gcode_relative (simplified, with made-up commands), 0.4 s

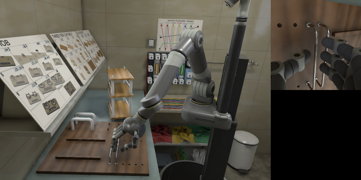R 402 540 79, 48 19 -85, 79 32 52, 17, tips 0 -21 176, 30 20 178, 0 19 178, -30 20 178. Camera 68 1226 647, 34 -88 -33, -93 -37 3

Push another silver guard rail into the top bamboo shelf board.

G91 G1 X7.9 Y2.8 Z-13.0 A0.0 B0.0 C0.0 S17.5
